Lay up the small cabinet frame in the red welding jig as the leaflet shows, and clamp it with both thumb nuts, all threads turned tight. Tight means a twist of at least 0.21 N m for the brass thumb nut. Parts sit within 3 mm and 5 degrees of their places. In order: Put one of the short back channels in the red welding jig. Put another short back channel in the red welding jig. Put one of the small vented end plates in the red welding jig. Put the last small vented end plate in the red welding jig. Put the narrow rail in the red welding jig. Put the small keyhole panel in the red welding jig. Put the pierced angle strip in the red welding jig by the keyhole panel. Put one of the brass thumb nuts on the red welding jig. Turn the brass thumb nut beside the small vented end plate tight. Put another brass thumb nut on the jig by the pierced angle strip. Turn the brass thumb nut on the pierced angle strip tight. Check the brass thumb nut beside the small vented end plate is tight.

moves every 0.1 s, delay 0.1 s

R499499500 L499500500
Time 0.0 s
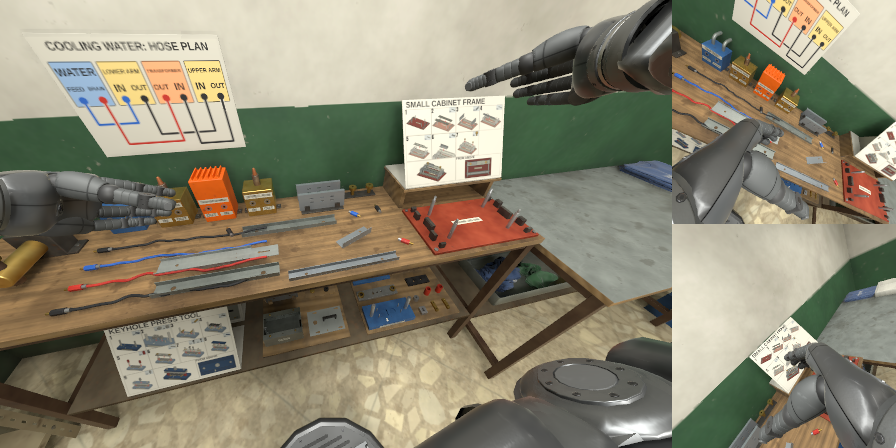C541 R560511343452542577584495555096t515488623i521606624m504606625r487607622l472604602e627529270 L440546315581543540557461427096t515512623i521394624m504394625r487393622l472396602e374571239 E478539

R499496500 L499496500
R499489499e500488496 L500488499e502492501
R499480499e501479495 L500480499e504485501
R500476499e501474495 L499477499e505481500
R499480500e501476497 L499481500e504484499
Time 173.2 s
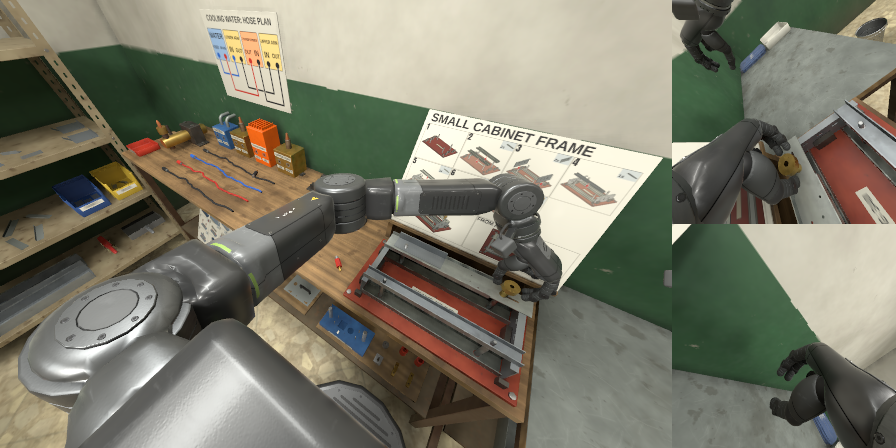C546 R656583274553584504577449539033t515523624i524570625m507571625r490540566l478539560e629556185 L597612308500600501419500558039t516481624i524426625m506427625r490460562l478460556e502568329 E534546

L498499500500468500500l500500502
L498499501500461499500r500499501e491495507
L499498500500462499500r500499501l501500502
L499498499500467499500
L500498499500478499500
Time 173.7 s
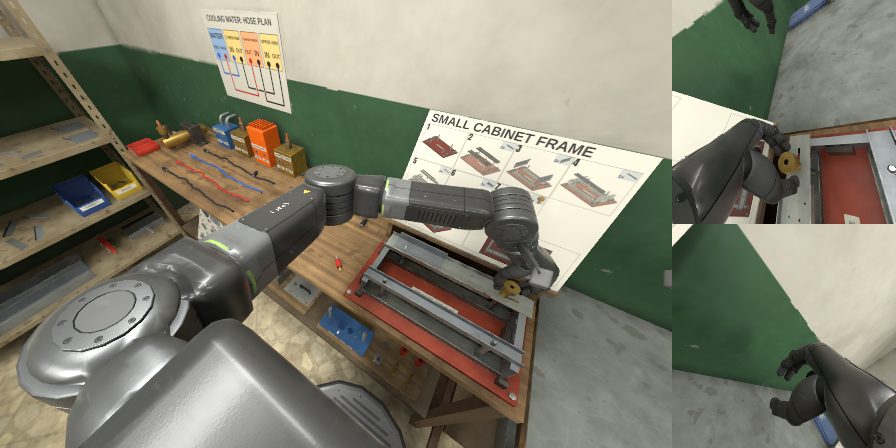C546 R656583274554584504577449539033t515523624i524570625m507571625r490540566l478539560e629556185 L597612308500600501400500506039t516480624i524426625m507427625r490460566l479461559e497566333 E534546

L499499499500489500500
hold
L498499500500500500500
hold
hold
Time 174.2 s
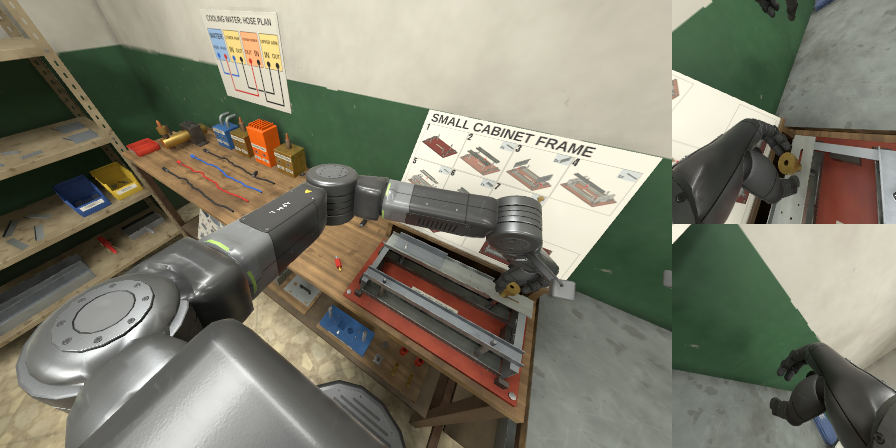C546 R656583274553584504577449539033t515523624i524570625m507571625r490540566l478539560e629557185 L597612308500600501400500491039t516480624i524426625m507427625r490460566l479461559e498566332 E534546

hold
Lt499497500i500503500m500502500
Lt499492500i500509500m500508500
Lt500489500i500512500m500511500
Lt500498500i499500500m500501500
Lt501488497i499504498m499504498r500500499l500500499
Lt503472490i498512496m499511495r500500497l500500498
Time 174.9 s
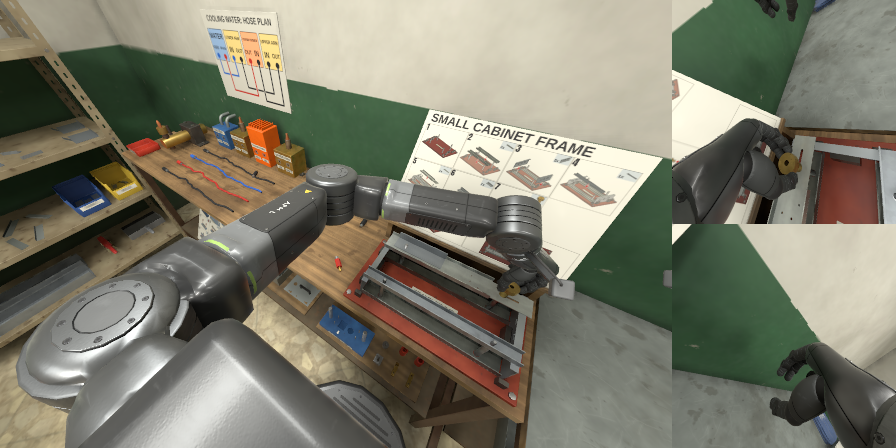C546 R656583274553584504577449539033t515523624i524570625m507571625r490540566l478539560e629557185 L597612308500600501400500491028t515475624i524433626m507432625r490460566l479461559e498566332 E534546

Lt505461482i497520493m499518492l500500497
Lr500500497
L500498500500502500500t504461482i497521492m500519492r500500497l501499498
L500498500500507500500t504462482i498522492r500500497l501499498
L500498500500515500500r500500497l501499498
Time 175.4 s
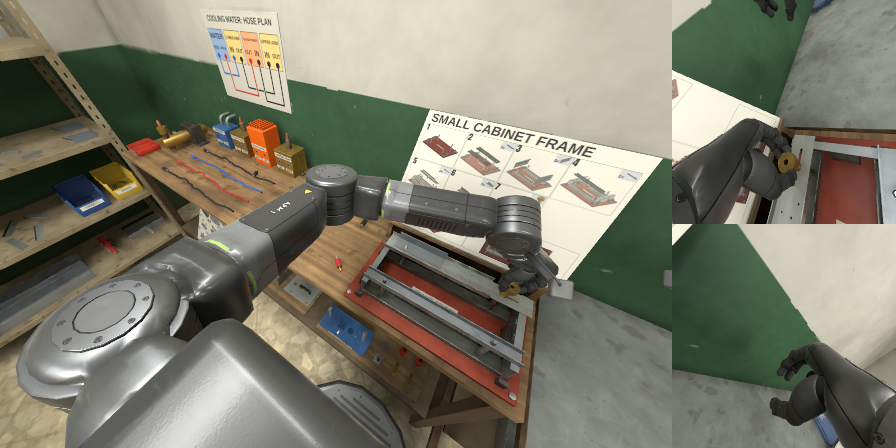C546 R656583274554584504577449539033t515523624i524570625m507571625r490540566l478539560e629557185 L597612308500600501400500493023t516472624i523434625m506434624r490460561l479460555e498566332 E534546

L499499499500524500500i497521493r500499497l500500498
L499499498500532500500
L498499498500535500500t498461482r500499498l500500498
L498499497499535500500t495462482m499516493r500499498l500499498
L498498497499529500500t493463483m499515493
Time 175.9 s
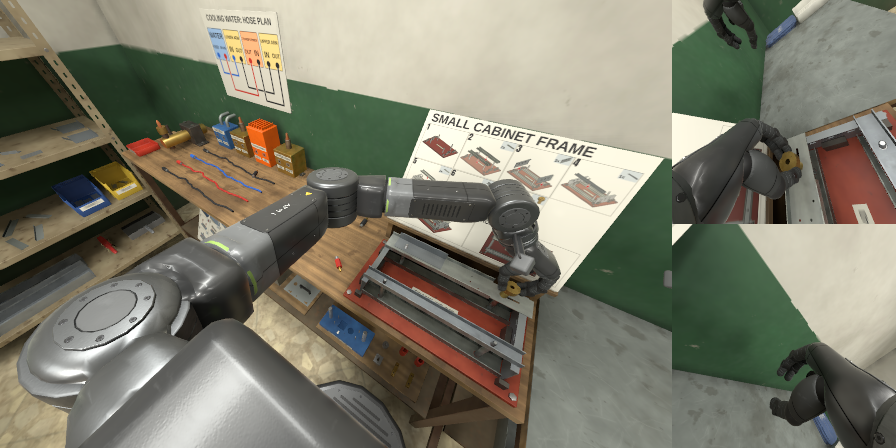C546 R656583274553584504577449539033t515523624i524570625m507571625r490540566l478539560e629556184 L597612308500600501408500538022t524472624i523433625m506436624r490459558l479459552e498567331 E534546

L498498497500521500500t491464483i498520492r499499499l500499499
L498498498500512500500
Lt491465484i498519493m501513494r500499499
Lt490466484r500499499
hold
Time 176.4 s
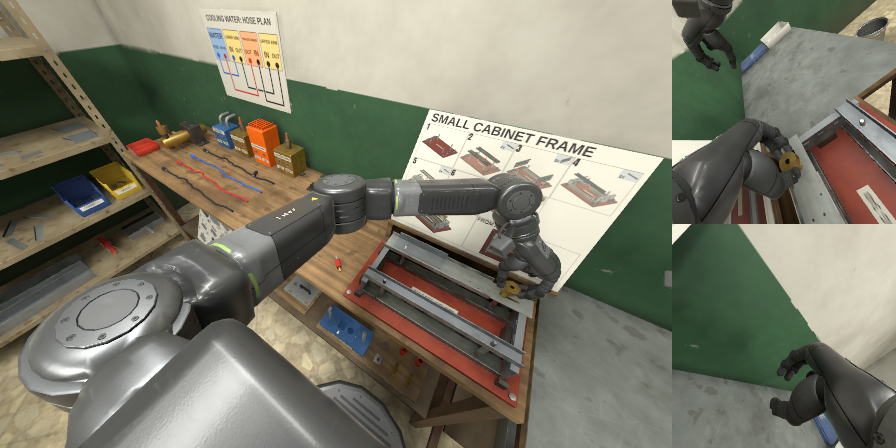C546 R656583274553584504577449539033t515523624i524570625m507571625r490540566l478539560e629556184 L597612308500600501420500559022t522471624i525434625m505436624r490458556l478458551e502568329 E534546

Lt492467486i497518494
Lt495483495i498509498m500506498
Lt501500500i499500500m499500500
Lt501501500i500499500m500499500
L498499497t501501500i500498500m500498500
Lt501500500i501498500m501498500
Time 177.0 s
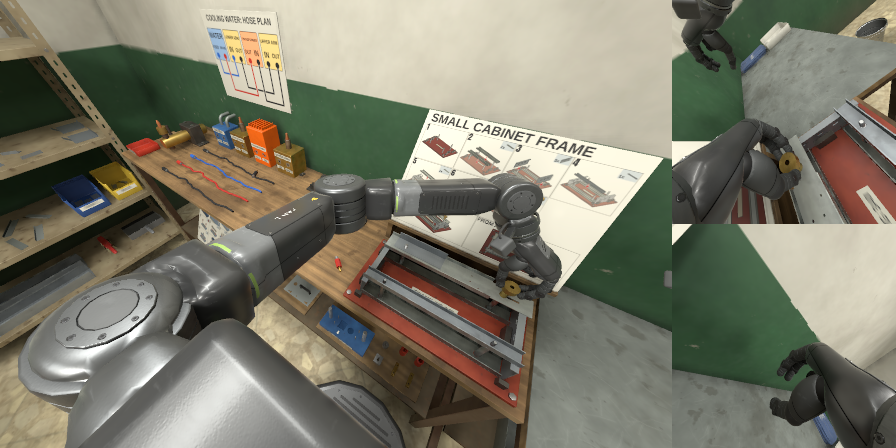C546 R656583274553584504577449539033t515523624i524570625m507571625r490540566l478539560e629556184 L597612308500600500420500560026t521474624i525433625m505435625r490457556l478458551e502568329 E534546

Lt501501500i500496500m500497500
Lt497508500i500492500m501491500r500501502l500501501
Lt494510500i499493500r500502506l501502505
Lt495506500r500501504l500502504
Lt497501500i499499500m500498501r500501507l501502504
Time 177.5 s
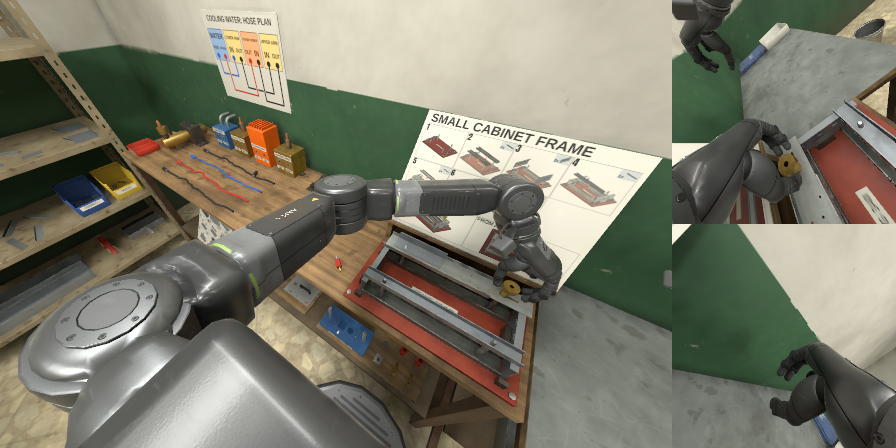C546 R656583274553584504577449539033t515523624i524570625m507571625r490540566l478539560e629557185 L597612308500600500420500560041t519482624i525425626m506426625r490459558l478459553e502569329 E534546

Lt498499500l501501504
Lm500499500
L498494500r500500502l500500503
L498486501
L494478505
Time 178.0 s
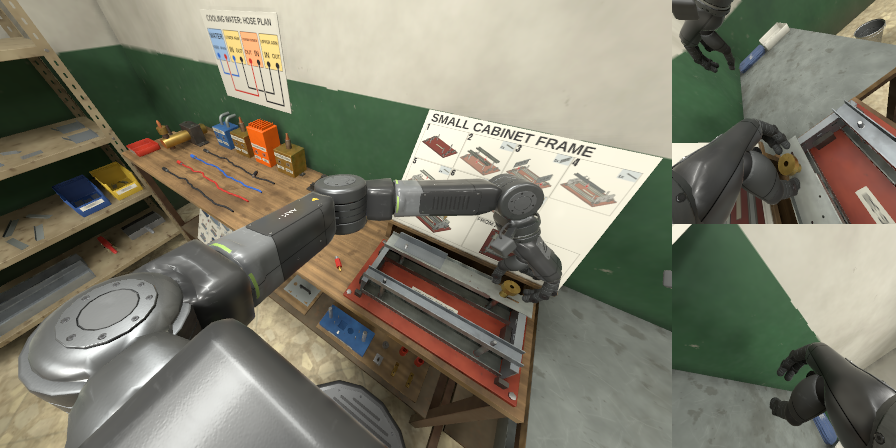C546 R656583274553584504577449539033t515523624i524570625m507571625r490540566l478539560e629556185 L597611308500600500420500560044t515483624i524424626m506424625r490460565l479461559e502568329 E534546

L487474512e489485510
L476476521
L466479530
L459482534502498497500
L457486534505497492500
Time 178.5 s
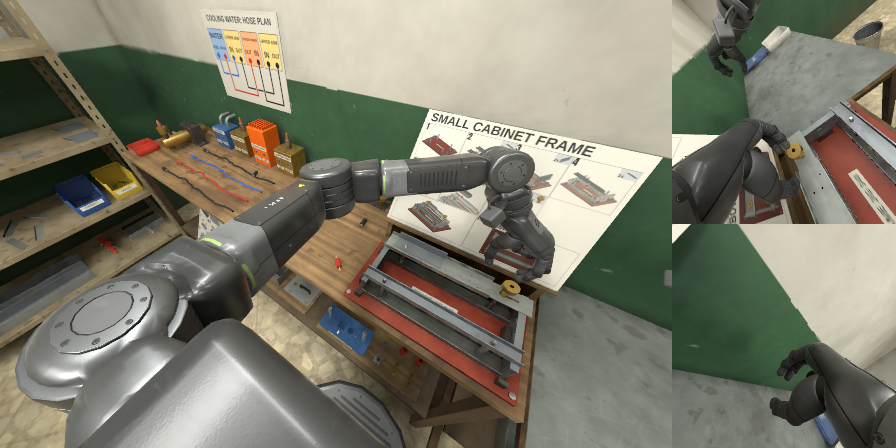C546 R656583274553584504577449539033t515523624i524570625m507571625r490540566l478539560e629556185 L589601316500600501420500560044t515483624i524424626m506424625r490460566l479461560e494563335 E534546

L457491532507495488500e440503519
L456493532509494486500
L455494533509493485500
L455496534509492485500
L454497536508492486500
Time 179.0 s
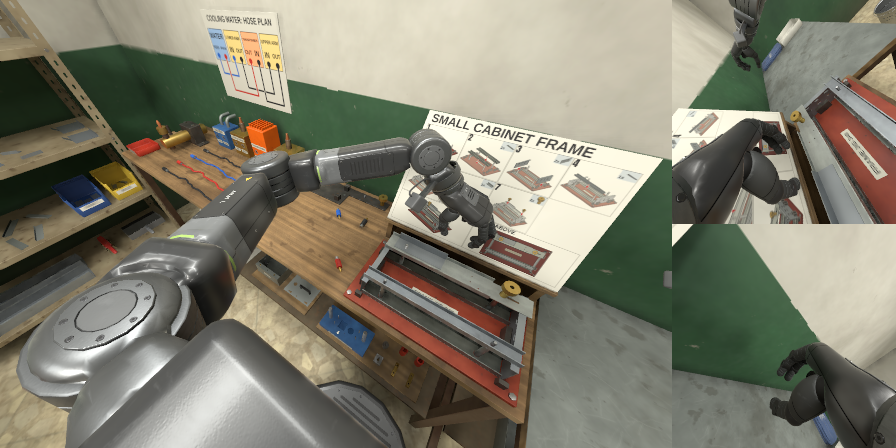C546 R657583274553584504577449539033t515523624i524570625m507571625r490540566l478539560e629557185 L569596333520597514416509553044t515483624i524424626m506424625r490460566l479461560e464565343 E534546

L455499536507492487500
L457500537505492489500e444503490
L458501538505491491500e449500488
L459502539504491493500e454499486
L460505540502490494500e462499486
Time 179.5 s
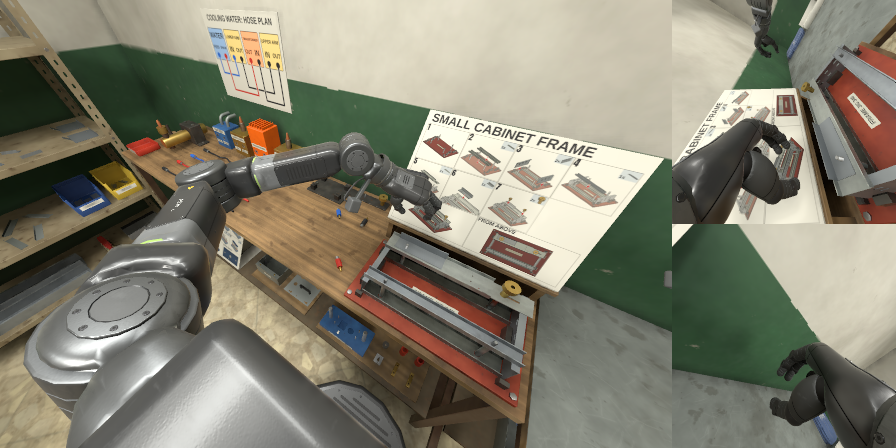C546 R657583274553584504577449539033t515523624i524570625m507571625r490540566l478539560e630556185 L548595352537588529412522542044t515483624i524424626m506424625r490460566l479461560e434568340 E534546

L463505542501490496500
L466508544501490499500
L471509546500489501500
L476512547499489503500
L485515548498489505500
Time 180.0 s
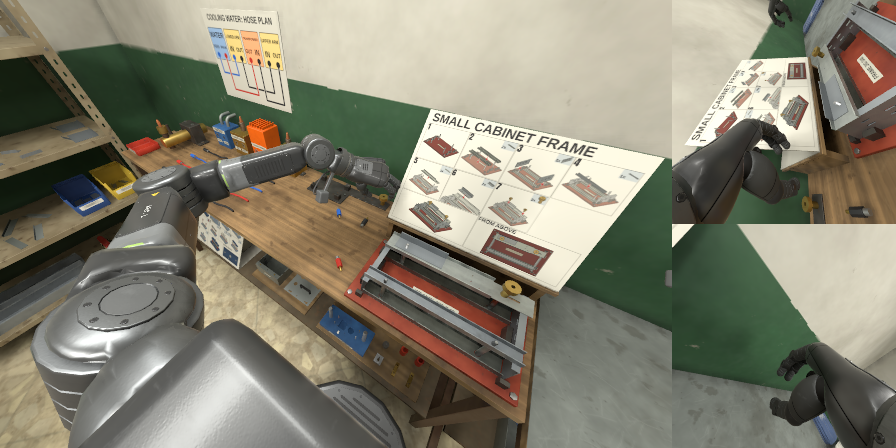C546 R657583274554584504577449539033t515523624i524570625m507571625r490540566l478539560e630556185 L530599375535586538407526527044t515483624i524424626m506424625r490460566l479461560e421568334 E534546

L497519549498488507500
L512522546498488509500e539502515
L526523540498488510500
L536522532498488511500
L541520523498489512500
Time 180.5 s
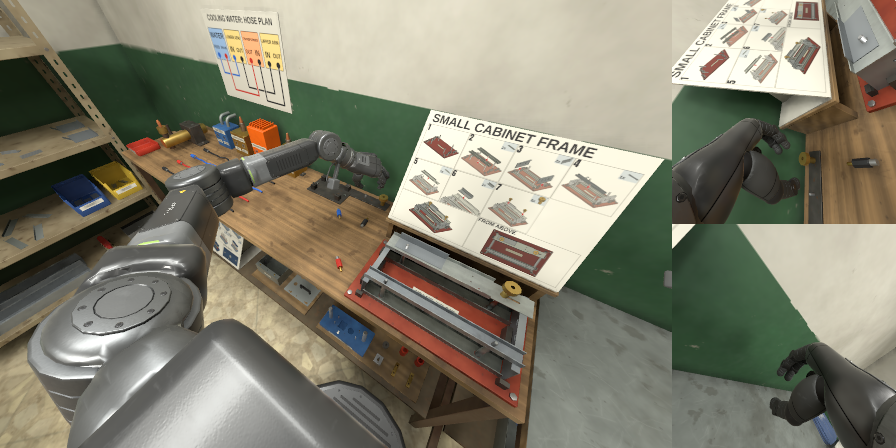C546 R657583274554584504577449539033t515523624i524570625m507571625r490540566l478539560e630557184 L530609398516591539401515507044t515483624i524424626m506424625r490460566l479461560e435570339 E534546

L537514515499491510500
L528508508499493508500
L516504504
hold
L500499500501499500500
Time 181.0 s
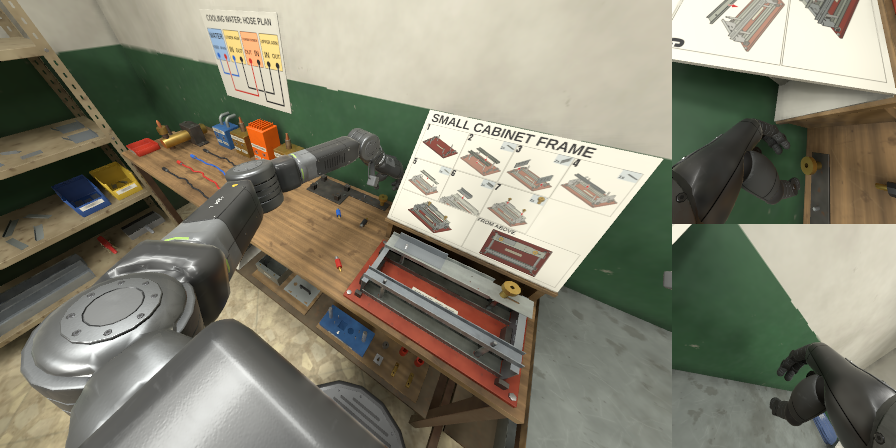C546 R657584274553584504577449539033t515523624i524570625m507571625r490540566l478539560e629557184 L544617406497593536400500493044t515483624i524424626m506424625r490460566l479461560e459569343 E534546

hold
hold
L500506500
L499513502
L499522503
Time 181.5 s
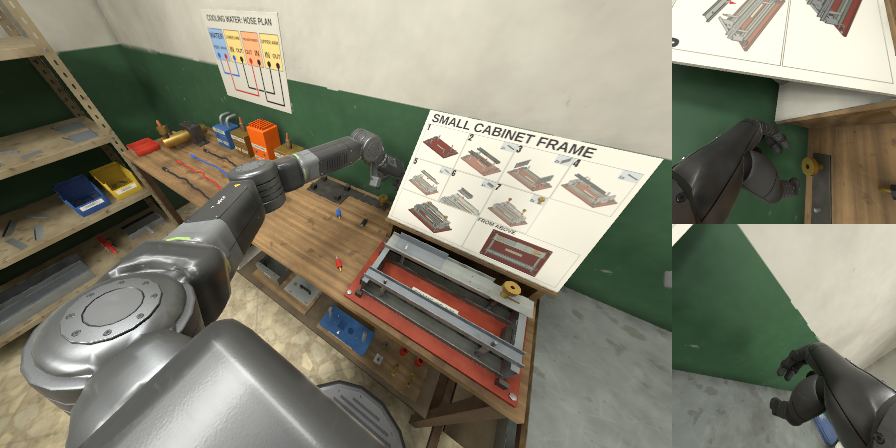C546 R657583274554584504577449539033t515523624i524570625m507571625r490540566l478539560e630557184 L545618407497593537400500492044t515483624i524424626m506424625r490460566l479461560e460569343 E534546

L498524504
L499523503
L498518503
L499513502
L498510502
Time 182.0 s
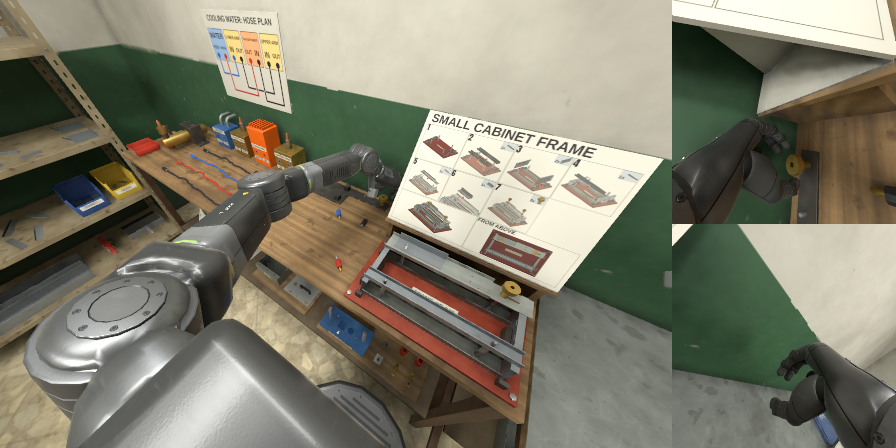C546 R657583274553584504577449539033t515523624i524570625m507571625r490540566l478539560e630557184 L544629408497593537400500492044t515483624i524424626m506424625r490460566l479461560e463574341 E534546

L499505501
hold
hold
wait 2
Lt500497500i500503500m500502500
Lt500495500i500505500m500504500
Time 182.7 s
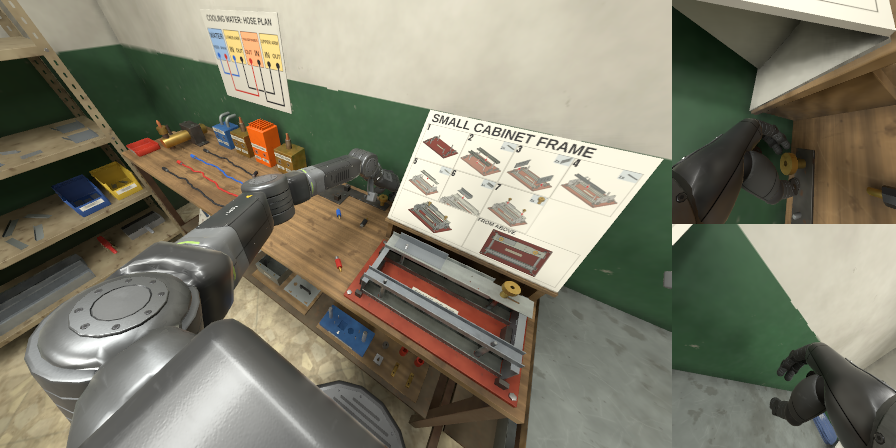C546 R657583274554584504577449539033t515523624i524570625m507571625r490540566l478539560e630557184 L544632409497593537400500492044t515483624i524424626m506424625r490460566l479461560e464576340 E534546

Lt500495500i500505500m500504500
Lt500495500i500506500m500504500
Lt500496500i500506500m500504500
Lt500496500i500506500m500504500
Lt500496500i500506500m500504500
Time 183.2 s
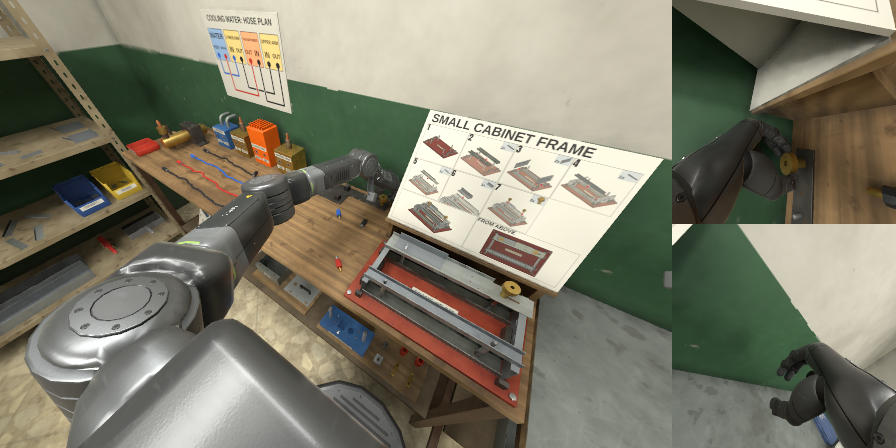C546 R657583274554584504577449539033t515523624i524570625m507571625r490540566l478539560e630557184 L544632409497593537400500492029t515476624i524433626m506430625r490460566l479461560e464576340 E534546

Lt499500500i500501500m500504501
Lm500504500
Lt500494499i499505499m500501499
Lt501486497i499509498m500503498r500500498l500499498
Lt502482495i499510497m500506497r500500497l501500497
L499498499r500500497l501499497
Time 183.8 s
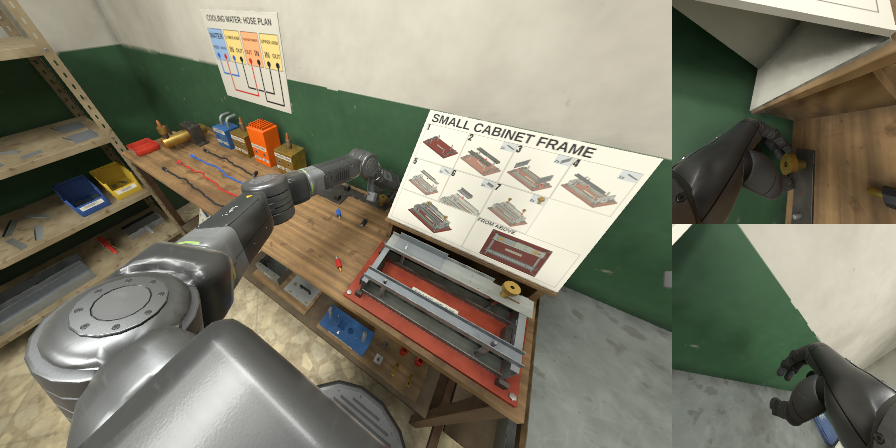C546 R657583274553584504577449539033t515523624i524570625m507571625r490540566l478539560e629557184 L544632409497593537400500492026t515475625i524435626m506433625r490460566l478461559e464576340 E534546

L499491499i498510497m500507498r500500497l501499497
L498483499t502484496r500500497e495490504
L492475497501501500500t502483496i498511497r500500497l500500498
L484473493m500507497r500500497l500500498
L472471485500502500500t502481495i498512497m500508497l500500498
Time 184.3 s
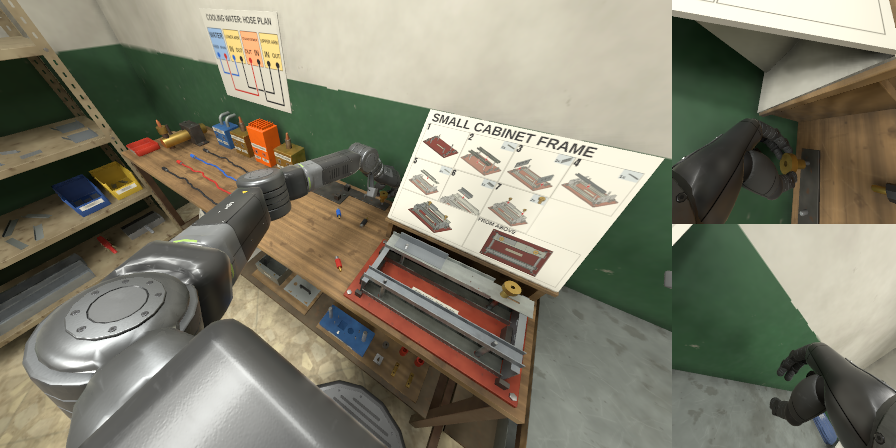C546 R657583274553584504577449539033t515523624i524570625m507571625r490540566l478539560e629556184 L543626408497593538400500492024t515474624i524435626m506434625r490460561l479460555e461573342 E534546

L464470477499503500500t503478493i498513496m500509496r500499497l500499498
L461470468499503500500l500499498
L467470461499503500500
L476473453499504500500r500499499l500499499e456486491
L486475448500504500500
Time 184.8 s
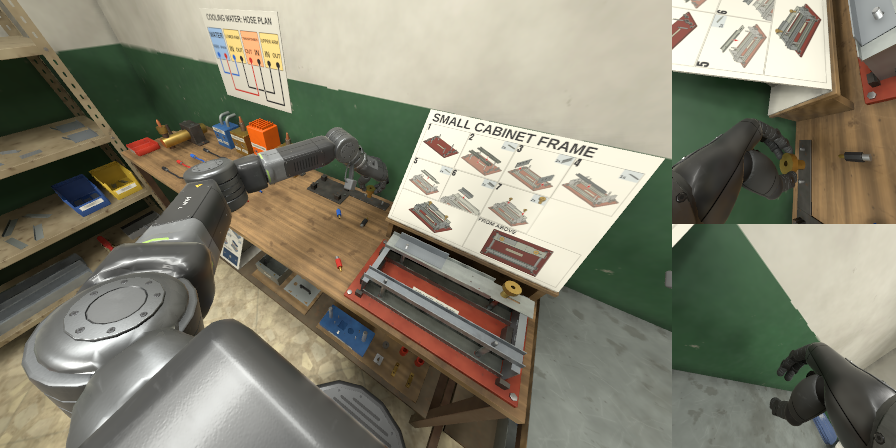C546 R657583274554584504577449539033t515523624i524570625m507571625r490540566l478539560e630556184 L528612396499592538400500497024t515473624i525436626m506434625r490459557l478459552e438567340 E534546

L498480444499503500500
L508484443499503500500i497513496r499499499
L517489443499504500500
L522492445500504500500
L528497447500503500500
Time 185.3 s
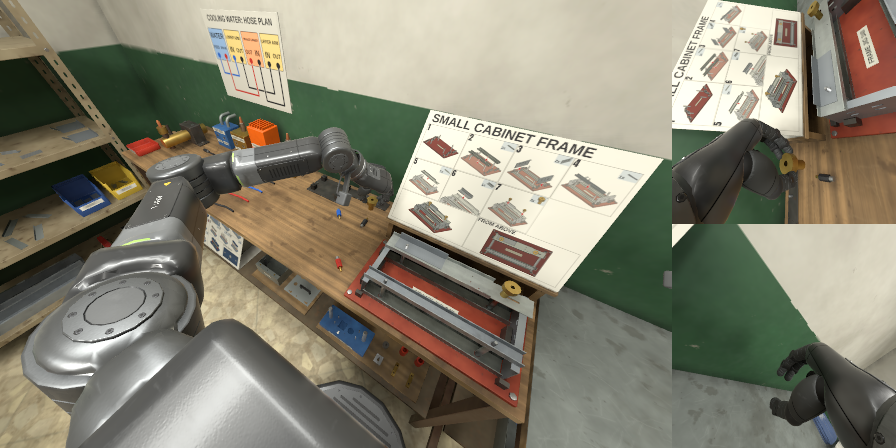C546 R657583274554584504577449539033t515523624i524570625m507571625r490540566l478539560e630557185 L528603369501592538400500503024t515473624i524436626m506434625r490458556l478458551e427564338 E534546

L532500450499503500500e529504509
L534504455499503500500
L533506462500503500500
L526508474500503500500
L518509487
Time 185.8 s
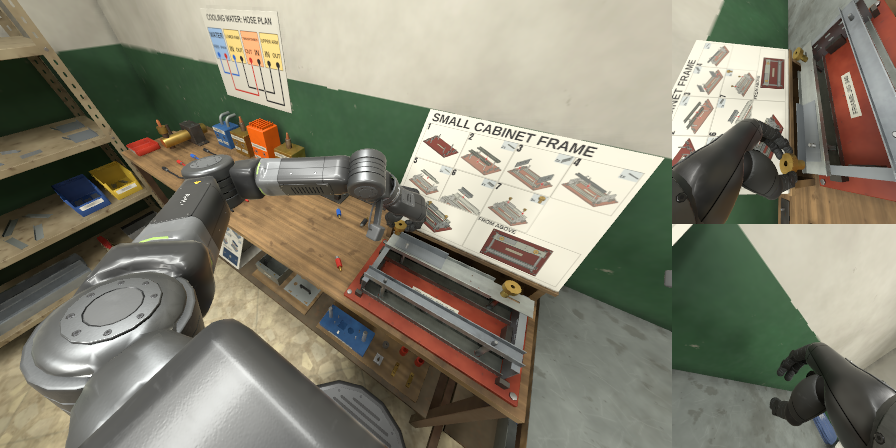C546 R657583274553584504577449539033t515523624i524570625m507571625r490540566l478539560e630556185 L544604345503593538400500508024t515473624i524436626m506434625r490457556l478458551e441566342 E534546

L508505496
L502501499
hold
hold
hold
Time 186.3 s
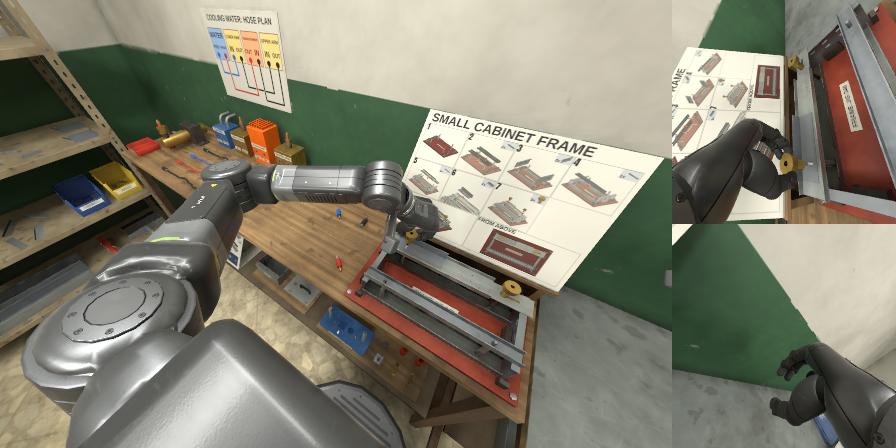C546 R657583274554584504577449539033t515523624i524570625m507571625r490540566l478539560e630556185 L549606342504593537400500510024t515473624i524436626m506434625r490457556l478458551e447568342 E534546

L499499499498500500500
L499499500496500500500
L499500501495500500500
L498500501495500500500
L498501500496500500500
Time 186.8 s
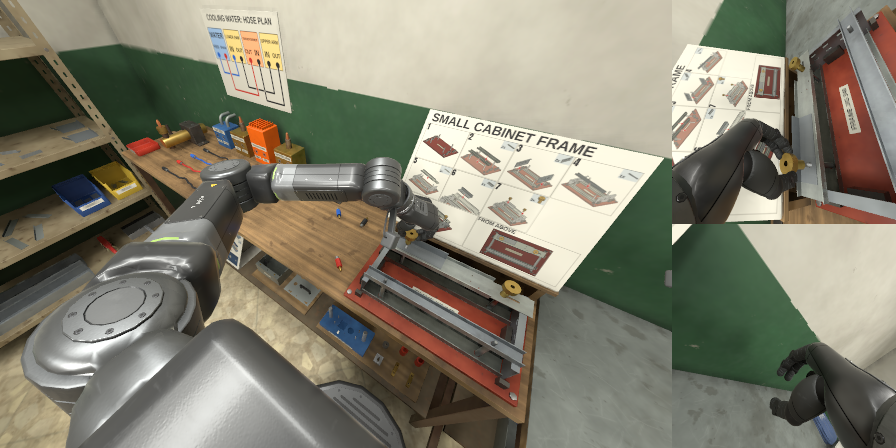C546 R657583274553584504577449539033t515523624i524570625m507571625r490540566l478539560e630556185 L549607342504594533400500510024t515473624i524436626m506434625r490457556l478458551e447568342 E534546

L499503500497500499500
L499505500
L498506500499501500500
L498504499500503500500
L499501499500505500500
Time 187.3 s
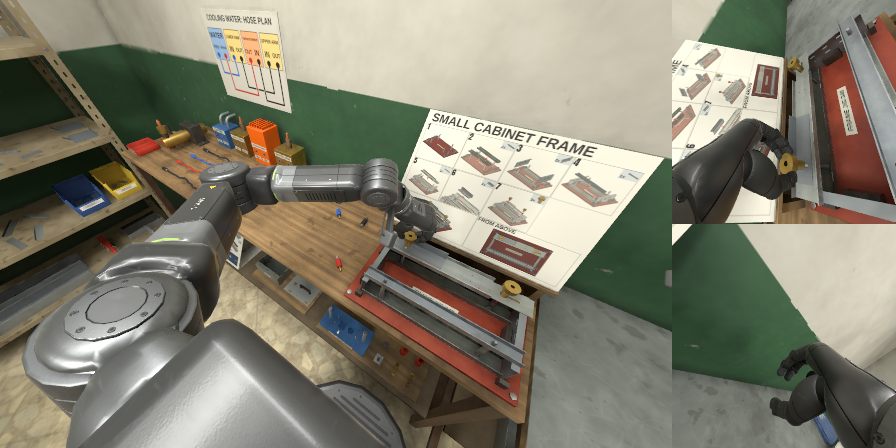C546 R657583274553584504577449539033t515523624i524570625m507571625r490540566l478539560e630556185 L549609342504596529401501511024t515473624i524436626m506434625r490457556l478458551e446569342 E534546

L499499500500507500500
L499499500500508500500
L498499500500508500500
L498499499500508499500
L499499500500508499500
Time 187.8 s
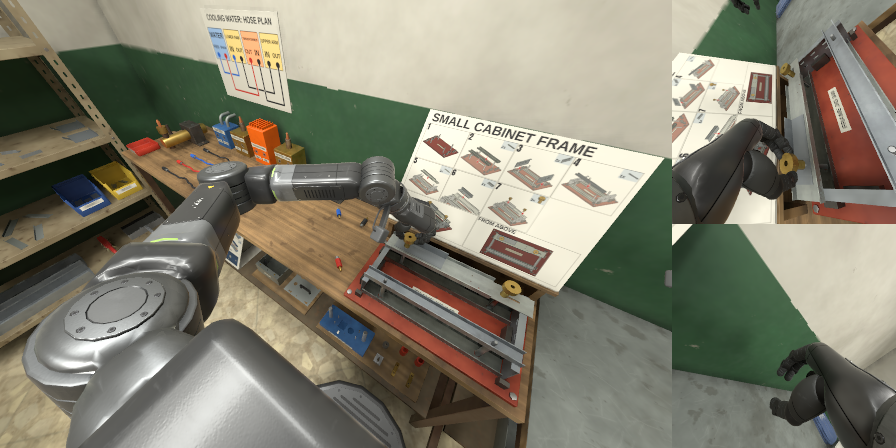C546 R657583274553584504577449539033t515523624i524570625m507571625r490540566l478539560e630556185 L548610342507596528403501523024t516473624i524435626m506434625r490457556l478458551e445569342 E534546

L499499500500509500500
L499499500500508500500
L499499499500508500500
L498499499500508500500e499495501
L499499500500509500500
